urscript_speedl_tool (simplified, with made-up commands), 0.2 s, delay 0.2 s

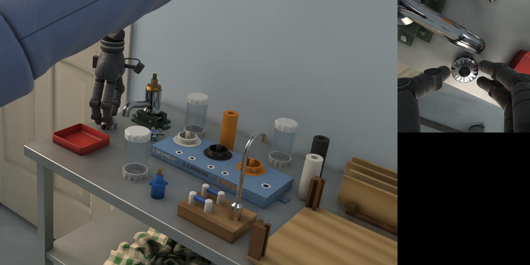R -178 571 1307, -1 100 0, -21 0 -98, 45, tips 0 -34 176, 15 34 178, -15 34 178. Camera 1425, 5 42 91, 99 -11 0

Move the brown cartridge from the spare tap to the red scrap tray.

speedl(in_tool([0.091, -0.086, -0.219, 0.00, 0.00, 0.00]), a=5)
rq_move(174)
set_thumb([0.000, -0.005, 0.000])
set_index([0.000, 0.000, 0.000])
set_middle([0.000, 0.005, 0.001])
